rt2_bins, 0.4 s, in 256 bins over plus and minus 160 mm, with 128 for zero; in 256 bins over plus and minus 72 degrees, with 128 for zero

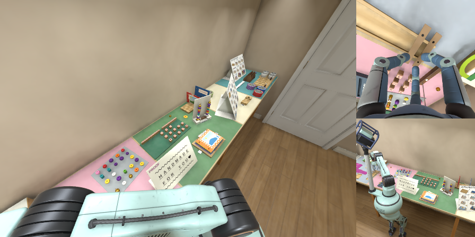R 387 544 75, 0 0 -100, 100 2 0, 29, tips 0 -23 146, 19 11 146, -19 11 146. Base. Camera 28 150 741, 51 -54 -67, -73 -69 0

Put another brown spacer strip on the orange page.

0 126 133 110 128 128 127 203 128 128 128 128 128 128 128 128 128 128 128 128
